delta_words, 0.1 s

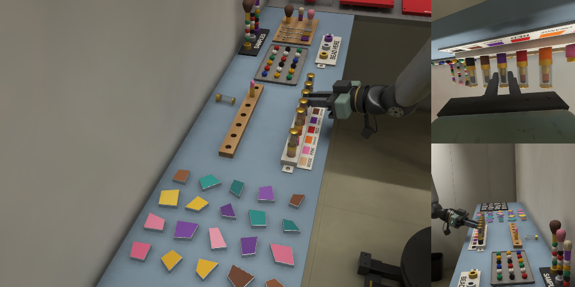R 216 619 906, -80 31 52, -55 -1 -83, 20. Base. Camera 689, -2 64 77, 100 3 0

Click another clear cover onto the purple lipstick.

R left 1 down 3 tipright 2 close 20 B500500500
